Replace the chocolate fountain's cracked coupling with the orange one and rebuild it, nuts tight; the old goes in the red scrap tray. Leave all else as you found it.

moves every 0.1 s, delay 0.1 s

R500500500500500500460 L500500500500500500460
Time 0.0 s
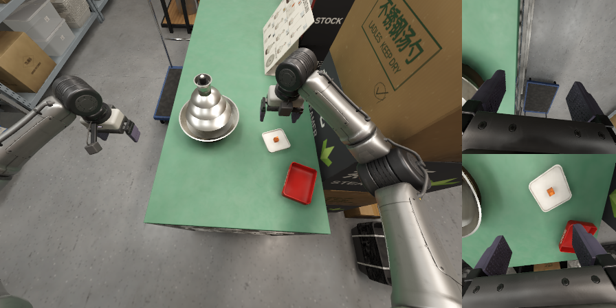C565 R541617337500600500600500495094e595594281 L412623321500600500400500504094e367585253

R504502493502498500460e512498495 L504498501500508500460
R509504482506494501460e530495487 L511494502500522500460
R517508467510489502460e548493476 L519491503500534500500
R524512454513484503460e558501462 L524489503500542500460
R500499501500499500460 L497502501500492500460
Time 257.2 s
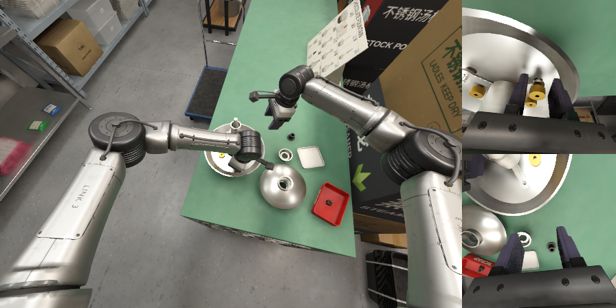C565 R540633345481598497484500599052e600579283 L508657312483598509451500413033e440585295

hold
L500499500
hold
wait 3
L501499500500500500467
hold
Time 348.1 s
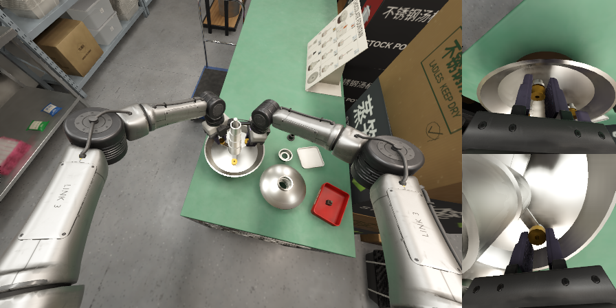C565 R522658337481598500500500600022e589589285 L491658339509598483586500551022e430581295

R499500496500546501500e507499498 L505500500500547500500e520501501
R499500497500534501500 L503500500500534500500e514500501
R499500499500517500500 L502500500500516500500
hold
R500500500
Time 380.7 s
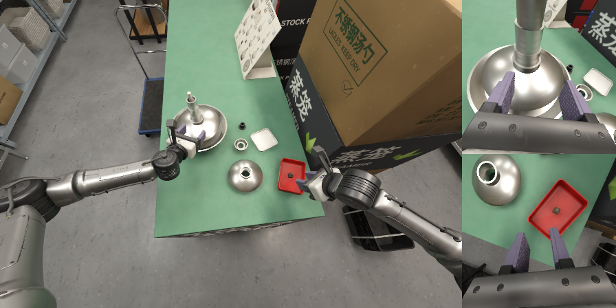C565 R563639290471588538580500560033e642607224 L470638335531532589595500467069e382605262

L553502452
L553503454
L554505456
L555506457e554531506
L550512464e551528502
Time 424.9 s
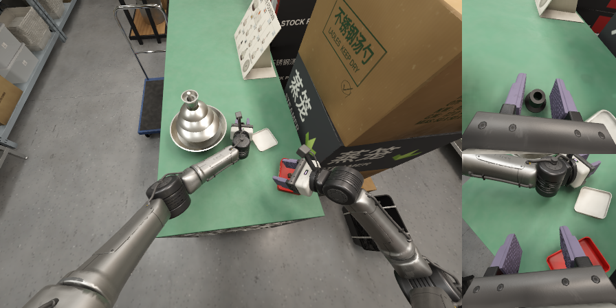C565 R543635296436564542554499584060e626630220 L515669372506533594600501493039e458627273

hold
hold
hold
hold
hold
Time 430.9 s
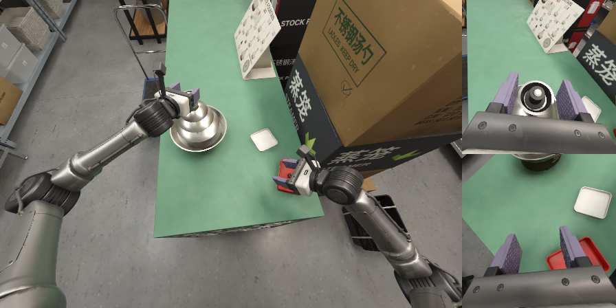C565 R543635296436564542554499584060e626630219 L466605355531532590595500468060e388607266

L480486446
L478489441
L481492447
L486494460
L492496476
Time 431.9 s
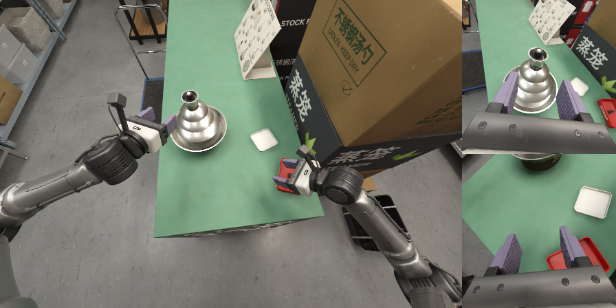C565 R543635296436564542554499584060e626630219 L455597322531532590595500468060e368599248

hold
hold
hold
hold
hold
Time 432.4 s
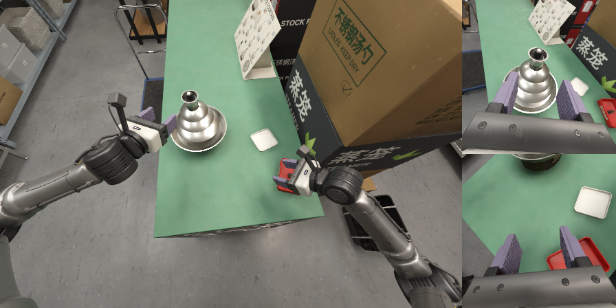C565 R543635296436564542554499584060e626630219 L455597322531532590595500468060e368599248

done
